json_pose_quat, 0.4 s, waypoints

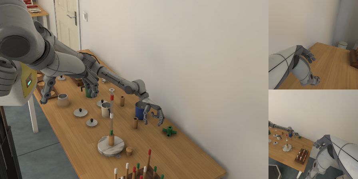R 363 -464 689, -11 24 -96, 90 43 0, 104, tips 9 -10 133, 25 112 135, 7 113 135, -11 113 131. L 722 132 113, -8 -55 -83, -97 22 -5, 56, tips 13 -14 134, 26 -87 135, 7 -87 135, -11 -44 71. Base. Camera 471 -1054 1059, 9 85 -52, 100 -7 6
{"right": {"position": [0.363, -0.464, 0.689], "rotation": [0.112, -0.531, -0.837, -0.071], "gripper": 0.104, "thumb": [0.009, -0.010, 0.133], "index": [0.025, 0.112, 0.135], "middle": [0.007, 0.113, 0.135], "ring": [-0.011, 0.113, 0.131]}, "left": {"position": [0.722, 0.132, 0.113], "rotation": [0.211, 0.593, -0.751, 0.200], "gripper": 0.056, "thumb": [0.013, -0.014, 0.134], "index": [0.026, -0.087, 0.135], "middle": [0.007, -0.087, 0.135], "ring": [-0.011, -0.044, 0.071]}, "base": [0.000, 0.000, 0.000]}

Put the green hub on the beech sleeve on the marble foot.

{"left": {"position": [0.823, 0.197, 0.098], "rotation": [0.180, 0.769, -0.546, 0.279], "gripper": 0.057, "thumb": [0.012, -0.014, 0.134], "index": [0.026, -0.087, 0.136], "middle": [0.007, -0.087, 0.136]}}
